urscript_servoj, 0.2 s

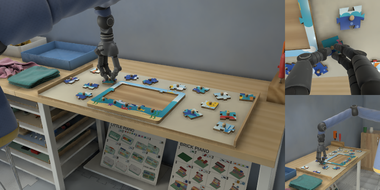R joints 102 7 -113 91 -69 11 81, 761 112 45, 0 0 -100, -5 100 0, 2, tips 0 -14 176, 15 12 178, -15 7 177. Torso joints 604. Camera -133 -891 570, 67 60 -43, 65 -76 -4
servoj([1.7754, 0.1242, -1.9672, 1.5796, -1.1989, 0.1948, 1.4062])
rq_move(252)
set_thumb([0.000, -0.014, 0.176])
set_index([0.015, 0.012, 0.178])
set_middle([-0.015, 0.007, 0.177])
set_torso([0.604])

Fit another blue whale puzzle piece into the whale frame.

servoj([1.8188, 0.1568, -1.9722, 1.6249, -1.1960, 0.2217, 1.3455])
rq_move(255)
set_thumb([0.000, -0.011, 0.175])
set_index([0.015, 0.008, 0.177])
